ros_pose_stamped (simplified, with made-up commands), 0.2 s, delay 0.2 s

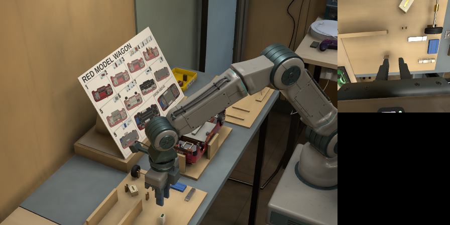R 409 449 80, 1 0 -100, 2 -100 0, 23. Camera -48 1219 983, 40 -72 -57, -88 -48 -2
pose: {position: {x: 0.4088, y: 0.4489, z: 0.0802}, orientation: {x: -1.000, y: -0.011, z: -0.005, w: 0.001}}
gripper: {position: 0.0228}

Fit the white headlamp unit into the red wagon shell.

pose: {position: {x: 0.4019, y: 0.4732, z: 0.0634}, orientation: {x: -1.000, y: 0.014, z: -0.006, w: 0.002}}
